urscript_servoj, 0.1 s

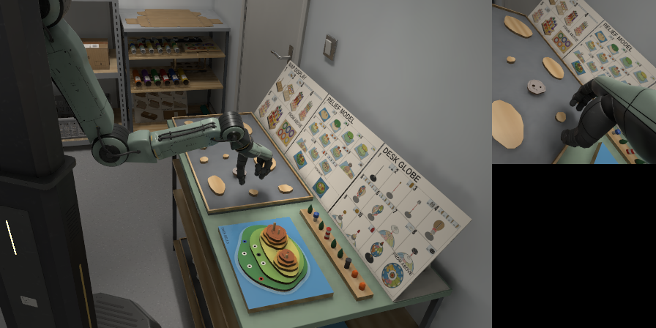R joints 70 13 94 19 -76 -32, 347 -493 97, -1 0 -100, 80 -60 -1, 57, tips 20 18 149, 31 94 150, 8 94 150, -13 49 79. Torso joints 740. Base. Camera -837 -657 904, 83 13 -54, 21 -97 8
servoj([1.2215, 0.2192, 1.6435, 0.3391, -1.3201, -0.5646])
rq_move(130)
set_thumb([0.020, 0.018, 0.149])
set_index([0.031, 0.094, 0.150])
set_middle([0.008, 0.094, 0.150])
set_ring([-0.013, 0.049, 0.079])
set_torso([0.740])
set_base([0.000, 0.000, 0.0000])

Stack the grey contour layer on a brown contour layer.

servoj([1.1163, 0.2112, 1.6431, 0.3005, -1.2848, -0.4819])
rq_move(129)
set_thumb([0.019, 0.018, 0.149])
set_index([0.031, 0.095, 0.150])
set_base([0.000, 0.000, 0.0001])
